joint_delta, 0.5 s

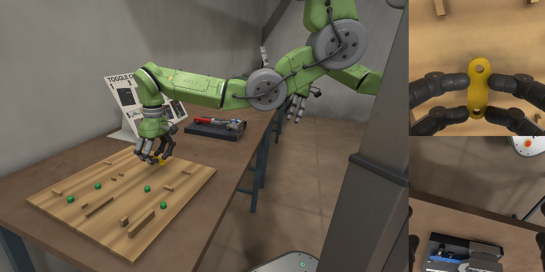R joints -5 -49 65 93 156 122 -8, 371 -97 111, 15 31 -94, -91 42 0, 126, tips 18 -74 147, 18 74 147, -18 74 147, -18 -74 147. L joints 56 -26 67 58 42 -122 -74, 290 504 47, 0 0 -100, -50 87 0, 15, tips 19 17 130, 18 -14 130, -18 -15 130, -18 16 131. Torso joints 796. Base. Camera -330 617 391, 84 -38 -39, -40 -91 1

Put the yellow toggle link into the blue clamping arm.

L438469592486550422625485t500498499i500505498m500506497r500494497 B500500500
